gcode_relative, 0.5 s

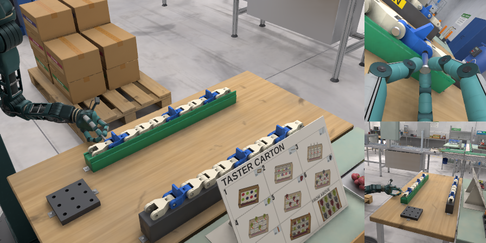R 232 -386 59, 0 -100 0, -98 0 18, 10, tips 0 -13 152, 12 7 152, -11 7 152. Base. Camera -152 -1472 921, 46 66 -59, 80 -60 -4

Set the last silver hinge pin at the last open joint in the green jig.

G91 G1 X0.0 Y-19.4 Z0.4 A0.0 B0.0 C0.0 S0.0
